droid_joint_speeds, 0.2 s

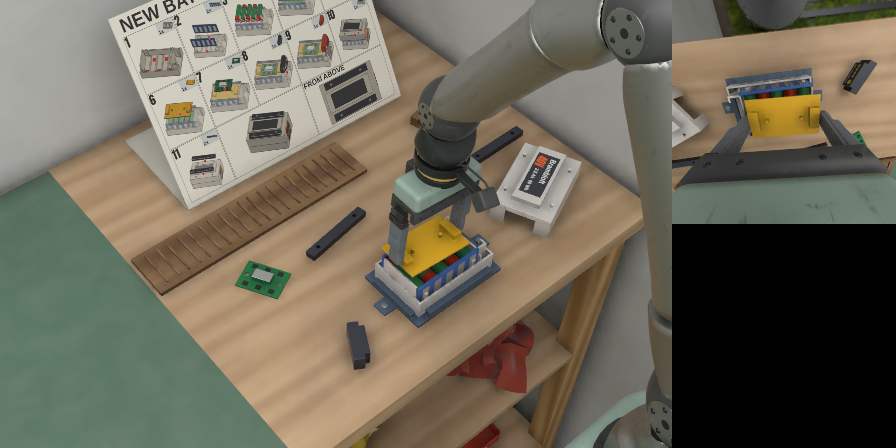R joints 12 24 6 121 3 36 -8, 464 -36 90, 0 7 -100, 2 100 7, 99. Torso joints 525. Base. Camera -104 582 1065, 51 -41 -75, -63 -78 0

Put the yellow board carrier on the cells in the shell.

[0.07, 0.01, 0.01, 0.02, -0.01, -0.02, -0.15, 0.14, 0.000, 0.000, 0.000, 0.00]
